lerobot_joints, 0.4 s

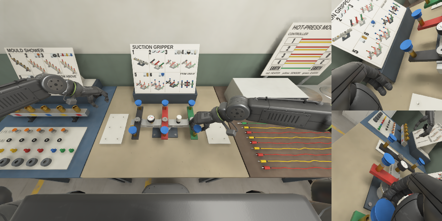R joints 98 66 -118 129 91 -35 -19, 382 -150 175, 0 1 -100, 26 97 1, 24, tips 12 19 104, 20 56 105, 5 56 105, -9 36 47, -18 35 43. L joints 103 76 -113 103 102 -43 -20, 507 330 221, 0 0 -100, -77 64 0, 40, tips 13 -13 105, 20 -66 106, 5 -66 106, -8 -33 56, -18 -33 50. Torso joints 803. Base. Head 0 52. Camera 128 0 646, 61 0 -79, 0 -100 0
{"right_j1.pos": 97.8, "right_j2.pos": 66.4, "right_j3.pos": -118.3, "right_j4.pos": 128.6, "right_j5.pos": 91.1, "right_j6.pos": -35.2, "right_j7.pos": -19.4, "right_grip.pos": 30, "right_thumb_x.pos": 12.3, "right_thumb_y.pos": 19.4, "right_thumb_z.pos": 104.1, "right_index_x.pos": 20.1, "right_index_y.pos": 55.9, "right_index_z.pos": 105.2, "right_middle_x.pos": 5.2, "right_middle_y.pos": 56.3, "right_middle_z.pos": 104.9, "right_ring_x.pos": -8.9, "right_ring_y.pos": 35.9, "right_ring_z.pos": 46.8, "right_little_x.pos": -18.4, "right_little_y.pos": 35.3, "right_little_z.pos": 42.7, "left_j1.pos": 103.3, "left_j2.pos": 76.4, "left_j3.pos": -113.4, "left_j4.pos": 103.3, "left_j5.pos": 102.4, "left_j6.pos": -43.2, "left_j7.pos": -19.8, "left_grip.pos": 50, "left_thumb_x.pos": 12.8, "left_thumb_y.pos": -12.9, "left_thumb_z.pos": 104.5, "left_index_x.pos": 20.0, "left_index_y.pos": -65.8, "left_index_z.pos": 105.7, "left_middle_x.pos": 5.3, "left_middle_y.pos": -65.9, "left_middle_z.pos": 105.6, "left_ring_x.pos": -8.3, "left_ring_y.pos": -33.5, "left_ring_z.pos": 55.6, "left_little_x.pos": -18.1, "left_little_y.pos": -33.1, "left_little_z.pos": 49.8, "t1.pos": 802.8, "forward.pos": 0.0, "left.pos": 0.0, "turn_left.pos": 0.0, "pan.pos": -0.1, "tilt.pos": 52.1}

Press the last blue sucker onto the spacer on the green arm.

{"right_j1.pos": 96.1, "right_j2.pos": 65.7, "right_j3.pos": -118.9, "right_j4.pos": 127.8, "right_j5.pos": 89.2, "right_j6.pos": -33.7, "right_j7.pos": -19.0, "right_grip.pos": 11, "right_thumb_x.pos": 13.5, "right_thumb_y.pos": 33.4, "right_thumb_z.pos": 101.3, "right_index_x.pos": 18.8, "right_index_y.pos": 47.6, "right_index_z.pos": 102.8, "right_middle_x.pos": 5.0, "right_middle_y.pos": 49.8, "right_middle_z.pos": 102.4, "right_ring_x.pos": -9.0, "right_ring_y.pos": 36.1, "right_ring_z.pos": 46.4, "right_little_x.pos": -18.1, "right_little_y.pos": 35.3, "right_little_z.pos": 42.8, "left_j1.pos": 103.3, "left_j2.pos": 76.4, "left_j3.pos": -113.4, "left_j4.pos": 103.3, "left_j5.pos": 102.4, "left_j6.pos": -43.2, "left_j7.pos": -19.8, "left_grip.pos": 50, "left_thumb_x.pos": 12.9, "left_thumb_y.pos": -12.2, "left_thumb_z.pos": 104.5, "left_index_x.pos": 20.0, "left_index_y.pos": -65.9, "left_index_z.pos": 105.7, "left_middle_x.pos": 5.2, "left_middle_y.pos": -66.0, "left_middle_z.pos": 105.5, "left_ring_x.pos": -8.4, "left_ring_y.pos": -33.5, "left_ring_z.pos": 55.0, "left_little_x.pos": -17.4, "left_little_y.pos": -33.2, "left_little_z.pos": 49.1, "t1.pos": 802.8, "forward.pos": -0.1, "left.pos": 0.1, "turn_left.pos": 0.0, "pan.pos": 0.0, "tilt.pos": 52.0}
